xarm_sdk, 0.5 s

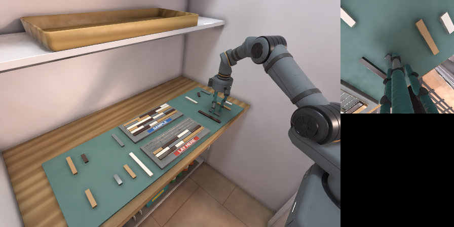R 613 -306 39, 0 1 -100, 0 -100 -1, 38. Camera 256 472 612, 54 -58 -61, -71 -70 4
arm.set_servo_cartesian([613.2, -305.7, 38.6, -179.6, 0.1, -0.2])
arm.set_gripper_position(253)

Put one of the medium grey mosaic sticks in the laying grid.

arm.set_servo_cartesian([612.0, -304.2, 29.3, -179.7, 0.0, -0.1])
arm.set_gripper_position(127)
